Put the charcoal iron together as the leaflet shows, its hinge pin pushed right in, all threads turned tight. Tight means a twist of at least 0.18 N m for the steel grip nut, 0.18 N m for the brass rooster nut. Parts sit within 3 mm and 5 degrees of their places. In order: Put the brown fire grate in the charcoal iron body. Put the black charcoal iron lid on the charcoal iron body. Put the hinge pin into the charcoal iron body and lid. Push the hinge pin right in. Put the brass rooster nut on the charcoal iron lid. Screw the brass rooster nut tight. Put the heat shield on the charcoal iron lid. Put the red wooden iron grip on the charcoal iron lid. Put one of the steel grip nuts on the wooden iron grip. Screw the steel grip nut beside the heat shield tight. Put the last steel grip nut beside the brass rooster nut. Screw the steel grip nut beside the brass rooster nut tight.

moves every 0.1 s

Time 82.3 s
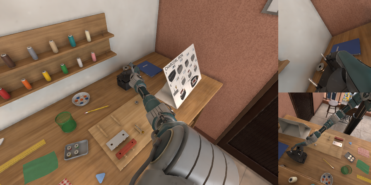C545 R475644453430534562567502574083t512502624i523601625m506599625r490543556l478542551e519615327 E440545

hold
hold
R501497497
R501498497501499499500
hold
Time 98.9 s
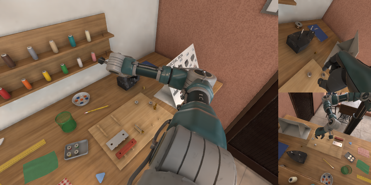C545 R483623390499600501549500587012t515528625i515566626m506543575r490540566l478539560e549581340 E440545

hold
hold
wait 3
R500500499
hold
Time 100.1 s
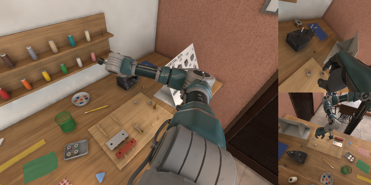C545 R483624390500600499549501587012t515527625i515566625m506543575r490540566l478539560e549581339 E440545

B495542470
B493554463
B492562458
B492565455
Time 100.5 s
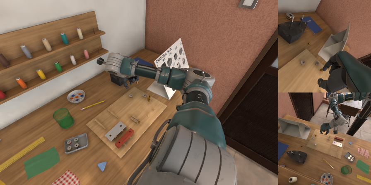C545 R482623389500600500549500587012t515527625i515566625m506543575r490540566l478539560e549581339 E440545

B492564455
B493560458
B494552464
B495541471
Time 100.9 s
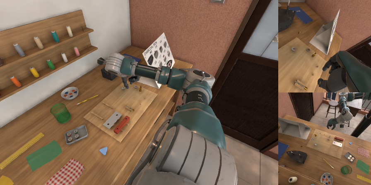C545 R483623391500600500549500587012t515527625i515566625m506543575r490540566l478539560e549582341 E440545

B496527481
B498512491
hold
hold
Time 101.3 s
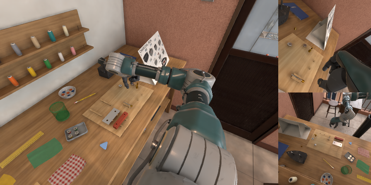C545 R483623391500600500549500587012t515527625i515566625m506543575r490540566l478539560e549581341 E440545

hold
hold
hold
hold
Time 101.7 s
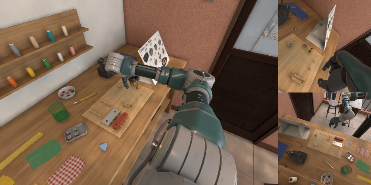C545 R483623390500600500549500587012t515527625i515566625m506543575r490540566l478539560e549581340 E440545

hold
hold
R501508499
R501518498
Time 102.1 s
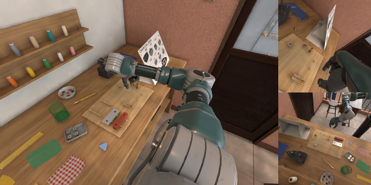C545 R483624390500600500549500587012t515527625i515566625m506543575r490540566l478539560e549582340 E440545

R501530498
R500536499
R500541498
R500541498
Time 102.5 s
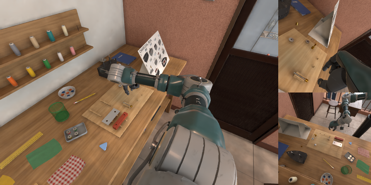C545 R483636390500600500549500587012t515527625i515566625m506543575r490540566l478539560e548588338 E440545

R500538498
R501532498
R500523498
R500516499
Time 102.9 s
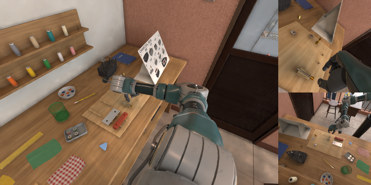C545 R483652390500600500550500587012t515527625i515566625m506543575r490540566l478539560e547594335 E440545

R500508499
hold
hold
hold
hold
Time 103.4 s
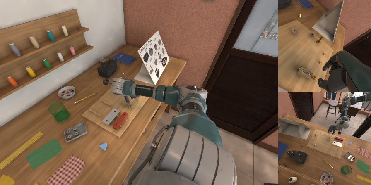C545 R483654390500600500549500587012t515527625i515566625m506543575r490540566l478539560e547596335 E440545

R500506499500501500500
R500514499
R500523498500502500500e495509497
R501526498
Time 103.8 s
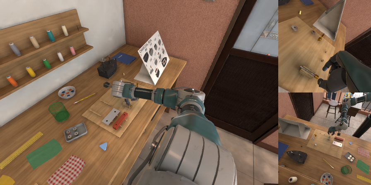C545 R483661390500600500551500586012t515527625i515566625m506543575r490540566l478539560e546598334 E440545

R501525498
R500522498
R500516499
R500510499
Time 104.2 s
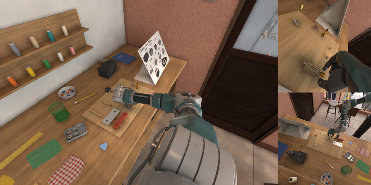C545 R483669390500600500551500586012t515527625i515566625m506543575r490540566l478539560e544602332 E440545

hold
hold
hold
Rt500504500i500498500
R501499499t500507500i500496500
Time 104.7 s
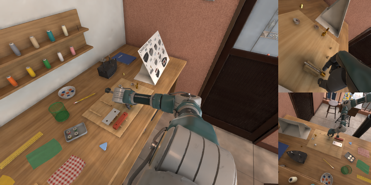C545 R483670390500600500551500586010t515529625i515565625m506543575r490540566l478539560e543603332 E440545

Ri500496500
Rt500506500i500495500
Rt500505500i500495500
Rt500505500i501495500
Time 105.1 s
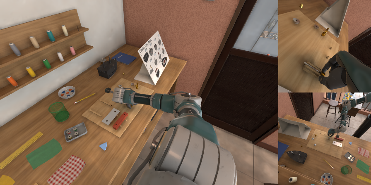C545 R483670390500600500551500586001t515536625i515560626m506543575r490540566l478539560e544603332 E440545

Rt500502500i500498500
Rt501506498i501494498m500500499r500500499l501500499
Rt501511496i502489496m500500497r500500497l501500497
Rt502515494i503486494
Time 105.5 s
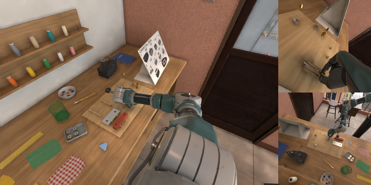C545 R483670390500600500551500586000t515537625i516559625m506544573r490540564l479539558e544603332 E440545

Ri502487495m500500497r500500497l501500497
Ri502486495m500500497r500500497l501500497
Rt501514495m500500497
Rm500500497r500500497l500500498
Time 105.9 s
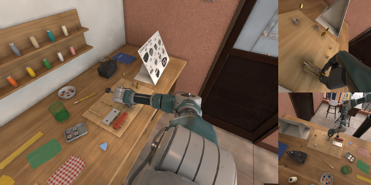C545 R483670390500600500551500586000t515538624i516559625m506544570r490540561l480539555e544603332 E440545

Rm500500497r500500497l500500498
hold
R501496499m500500497r500501497l500501498
R501493499
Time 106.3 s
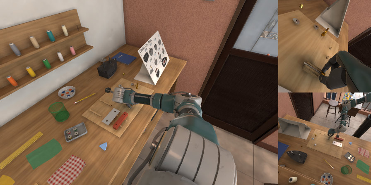C545 R483669390500600500551500586000t515538624i516559625m506544566r491541558l479539552e544602332 E440545

R500489499m500500497
R500485498m500501498r499501499l500501499
R501477498
R501469499
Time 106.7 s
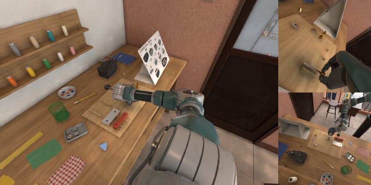C545 R483664390500600500551500586000t515538624i516559625m506545564r490542557l479541551e545600333 E440545

R501460499m500500499r500502499l500501500
R500453499
R500448499e506475510
R500447499e504475510
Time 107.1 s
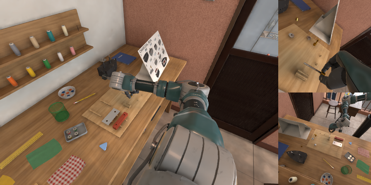C545 R483644390500600500551500586000t515538624i516559625m507545563r490543556l478542551e548592336 E440545

R500450499e503477509
R500455499e502481507
R500462499e501484506
R500470498
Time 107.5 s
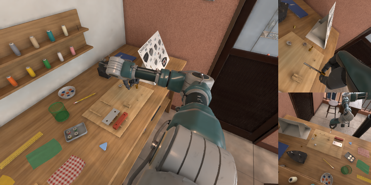C545 R483626390500600500551500586000t515538624i516559625m507545563r490543556l478542551e549583339 E440545

R501483498
R501493499
hold
hold
hold
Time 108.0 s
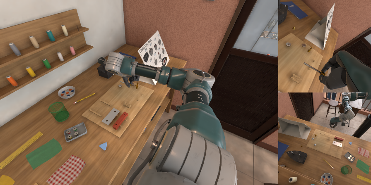C545 R483623390500600500551500586000t515538624i516559625m507545563r490543556l478542551e549581340 E440545

B500498501
B501494503
Rt503514496 B502488506
B503481510
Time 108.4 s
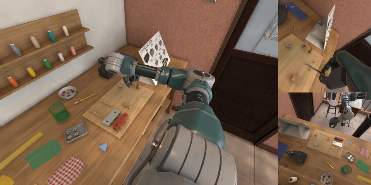C545 R483623391500600500551500586000t515538624i516559625m507545563r490543556l478542551e549582340 E440545

B503474513
B504468516
B505464519
B506460522
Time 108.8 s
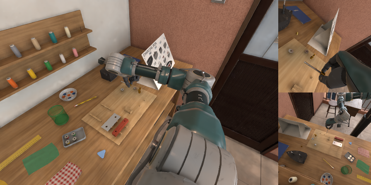C545 R483624391500600500551500586000t516538625i516559625m507545563r490543556l478542551e549582338 E440545

B507456523
B507453524
B508452525
B508452526
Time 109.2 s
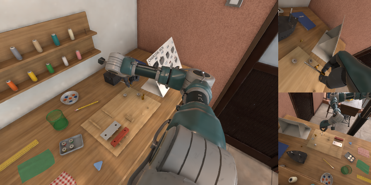C545 R483624390500600500551500586000t516538625i516559625m507545563r490543556l478542551e549582337 E440545

B508452526
B507453525
B507455524
B506458522
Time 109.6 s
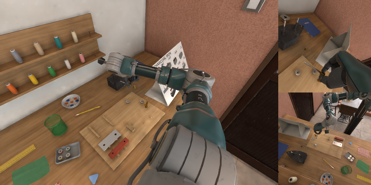C545 R483624390500600500551500586000t516538625i516559625m507545563r490543556l478542551e549582337 E440545

B506462520
B505467517
R500499498501500500500 B504472514
B503478511
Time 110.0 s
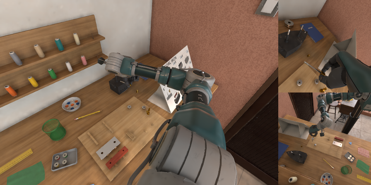C545 R483624390500600500551500586000t516538625i516559625m507545563r490543556l478542551e549582338 E440545

B502485508
R500498498 B501492505
hold
hold
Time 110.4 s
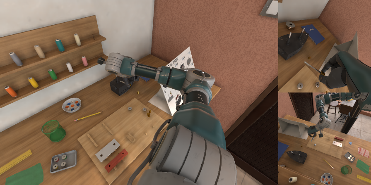C545 R483623390500600500551500586000t516538625i516559625m507545563r490543556l478542551e549581340 E440545

hold
hold
hold
R496500506503502501500
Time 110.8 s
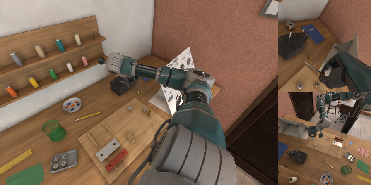C545 R483623390500600500551500586000t516538625i516559625m507545563r490543556l478542551e549582340 E440545

R490499514506505502500t501514495i502485495
R482499524506508502500
R477501530503510502500
R476508531498510500500
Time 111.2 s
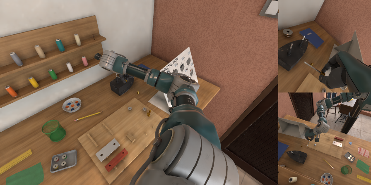C545 R477624400498600506560496580000t515538625i516559626m507545563r490543556l478542551e538589341 E440545

R479517527494509498500
R487532516495505498500
R495544505498502499500
R501549499
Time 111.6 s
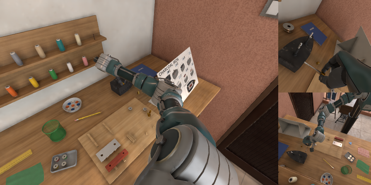C545 R472636407500600499566500575000t515538625i516559626m507545563r490543556l478542551e524595341 E440545

R502546498
R501538499
R500531498
R500521499e497504498
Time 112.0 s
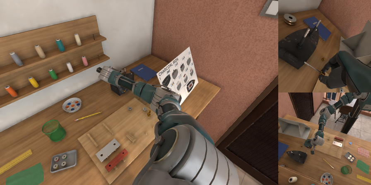C545 R471652407500600500566500575000t515538625i516559626m507545563r490543556l478542551e522601338 E440545

R500513498e498502499
R501504499
R501501498
hold
hold
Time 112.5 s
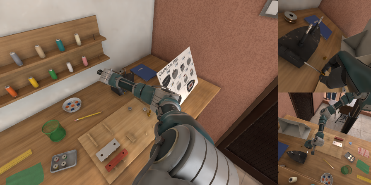C545 R471656407500600500566500575000t515538625i516559626m507545563r490543556l478542551e522602337 E440545

hold
R497499500499502501500
R493498501499503501500
R492498502499503501500
R494499502
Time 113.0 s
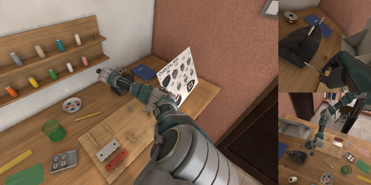C545 R469655408499600499568502573000t515538625i516559626m507545563r490543556l478542551e518602338 E440545

R496499502
R497498502500500500500
R497498502
R497499502
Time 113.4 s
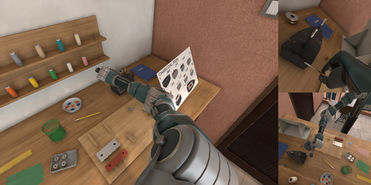C545 R468655409499600498569502573000t515538625i516559626m507545563r490543556l478542551e516602338 E440545

hold
hold
hold
hold
hold
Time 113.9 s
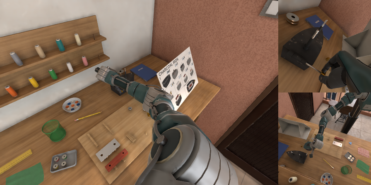C545 R467655410499600498569502573000t515538625i516559626m507545563r490543556l478542551e515601338 E440545

R498499501
R495499503
R493499504
R492499505
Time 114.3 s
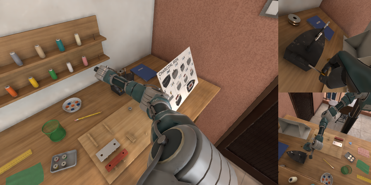C545 R465655412499600498569502573000t515538625i516559626m507545563r490543556l478542551e512601338 E440545

R492499506
R492498506
R494498505
R496499503
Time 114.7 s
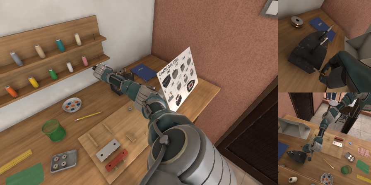C545 R462655415499600498569502573000t515538625i516559626m507545563r490543556l478542551e506600338 E440545

R498499501
hold
hold
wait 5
Rt500507498i501492498
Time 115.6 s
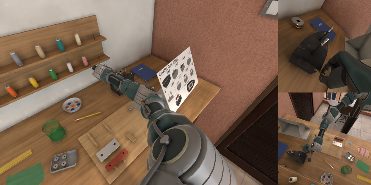C545 R462655415499600498569502573000t515538625i516559626m507545563r490543556l478542551e505599338 E440545

Rt501500500i500499500
Rt500499500i500501500
Rt500498500i500501500
Rt500498500i500502500
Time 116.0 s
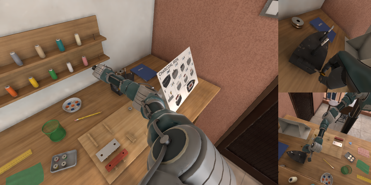C545 R462655415499600498569502573002t515536625i516560626m507545563r490543556l478542551e505599338 E440545

Rt500498500i499503500
Rt500495499i499504499m500499504r500498504l500499501
Ri500502499r500499503l501498505
Rt500497500m500499508r500498507l500499504
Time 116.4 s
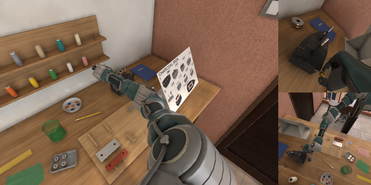C545 R462655415499600498569502573007t515531624i515564625m507544566r490542558l478540553e505599338 E440545

Ri500499500r500500504l500499503
Rr500500504l500500502
Rm500501503r500500502
R502499496m500500502r500500502l501500502
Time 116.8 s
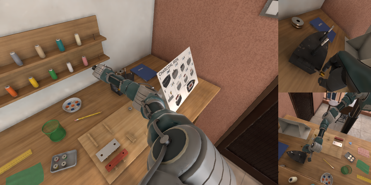C545 R462655415499600498569502573008t515530625i515563625m507543571r490541563l478540557e505599338 E440545

R505499493m500500502
R508499491501499500500m499500502r500499502l500500502
R508499489
R505500487501499499500
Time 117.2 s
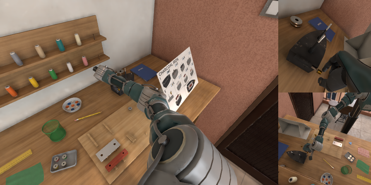C545 R464655412499600499568501573008t515530625i515563625m506543574r490540566l478540559e510601338 E440545

R498499487
R492499491l501499501
R489499497
R489499503
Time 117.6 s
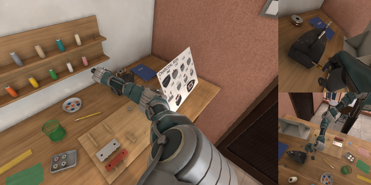C545 R462656410500600500568500574008t515530625i515563625m506543574r490540566l479539560e510602337 E440545

R490499506
R490499507
R491499508
R491499506
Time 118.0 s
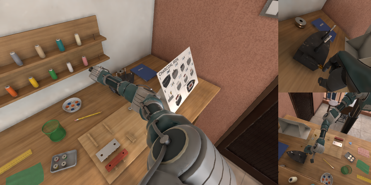C545 R457656413500600499568501574008t515530625i515563625m506543574r490540566l479539560e502600337 E440545

R494499504
hold
R499498500501499501500
hold
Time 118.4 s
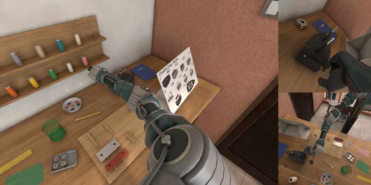C545 R456656414500600499568500573008t515530625i515563625m506543574r490540566l479539560e499599337 E440545

R499498500
hold
R499498499
R501496496
R505493491
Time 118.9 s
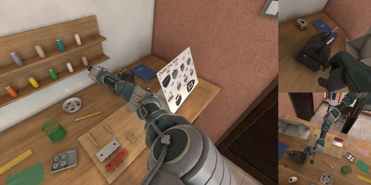C545 R456655414500600500567501574008t515530625i515564625m506543574r490540566l479539560e501600337 E440545

R508485486
R511478484
R509474486e518494506
R506476490
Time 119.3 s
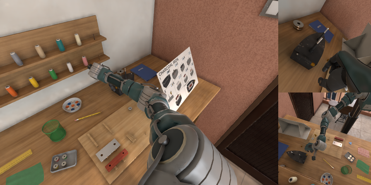C545 R459648409499600500567500574008t515530625i515563625m506543574r490540566l479539560e509600338 E440545

R503484495
R501493497
hold
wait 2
Rt500499500i500502501m500500501
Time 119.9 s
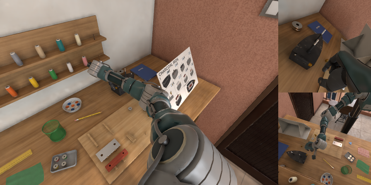C545 R460644408499600500567501574008t515530625i515563625m506543574r490540566l479539560e511599339 E440545

Rt500490501i500513502m500501511
Rt500475502i503527502m499513534
Rt500464500i506531500m498544547
Rt500468497i504527497m499558537
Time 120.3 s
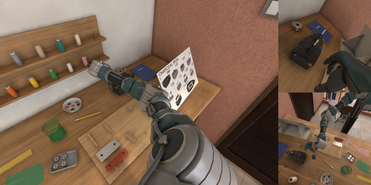C545 R460645408499600500567501574065t515501626i519593627m504568618r490540566l479539560e511599339 E440545

Rt500480496i506517496m502544516
Rm502525502
Rm502510500
Ri501501500m500506500
